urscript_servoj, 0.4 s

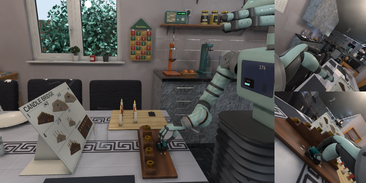R joints 29 13 -54 105 -7 -90 91, 476 -3 47, 46 0 -89, 89 3 45, 9, tips 13 28 104, 20 50 105, 6 50 105. L joints 14 77 34 138 69 -85 157, 457 357 504, 85 -51 -15, -52 -86 -4, 81, tips 13 10 103, 18 -89 104, 3 -89 105. Torso joints 233. Base. Camera 637 672 464, -5 -96 -26, -100 5 2
servoj([0.5009, 0.2336, -0.9369, 1.8321, -0.1149, -1.5621, 1.5928]) # right
rq_move(227) # right
set_thumb([0.013, 0.028, 0.104]) # right
set_index([0.020, 0.050, 0.105]) # right
set_middle([0.006, 0.050, 0.105]) # right
servoj([0.2494, 1.3381, 0.5936, 2.4081, 1.1971, -1.4822, 2.7325]) # left
rq_move(0) # left
set_thumb([0.013, 0.010, 0.103]) # left
set_index([0.018, -0.089, 0.104]) # left
set_middle([0.003, -0.089, 0.105]) # left
set_torso([0.233])
set_base([0.000, 0.000, 0.0000])

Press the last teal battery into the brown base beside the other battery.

servoj([0.5005, 0.2326, -0.9373, 1.8314, -0.1157, -1.5623, 1.5932]) # right
rq_move(255) # right
set_thumb([0.014, 0.039, 0.101]) # right
set_index([0.019, 0.045, 0.103]) # right
set_middle([0.005, 0.045, 0.103]) # right
